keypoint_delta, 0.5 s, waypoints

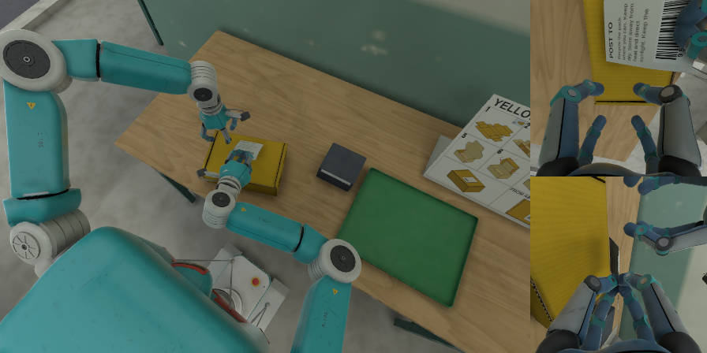R -85 663 341, 20 45 87, 76 -63 15, 0, tips 0 -5 123, 6 0 122, 0 6 122, -6 0 123. L -155 661 419, 2 100 1, 54 0 -84, 54, tips 0 33 123, 33 0 123, 0 -34 123, -34 0 123. Base. Camera 1632, -3 92 38, 100 4 0

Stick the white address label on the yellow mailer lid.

R504535502498504497498504498t500516489i481498487m499482487r522500484 L500506502497501506501500498t500500500i500500500m500499500r500500500 B500500500
